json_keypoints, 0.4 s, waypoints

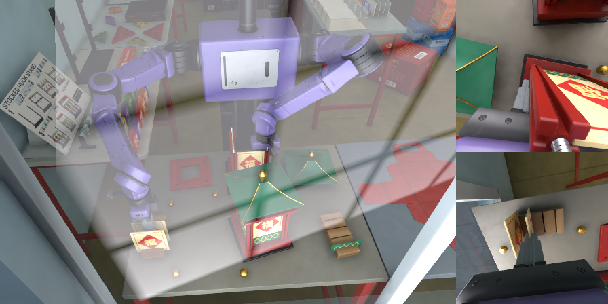R 572 -344 107, 0 0 -100, -100 -4 0, 2. L 327 39 75, 12 0 -99, 2 -100 0, 16. Base. Camera 1175 -92 971, -72 0 -69, 4 100 -4
{"right": {"points": [571.3, -343.4, 227.1, 582.6, -343.3, 107.1, 560.9, -344.1, 107.0]}, "left": {"points": [313.2, 39.5, 194.1, 327.5, 21.5, 75.0, 326.9, 57.2, 74.9]}, "base": [0.0, 0.0, 0.000]}

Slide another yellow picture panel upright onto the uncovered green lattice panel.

{"right": {"points": [571.5, -343.4, 240.9, 581.9, -343.4, 120.9, 561.9, -344.2, 120.8]}, "left": {"points": [313.2, 39.5, 196.0, 327.6, 21.5, 76.9, 327.0, 57.2, 76.7]}, "base": [0.2, 0.0, 0.000]}
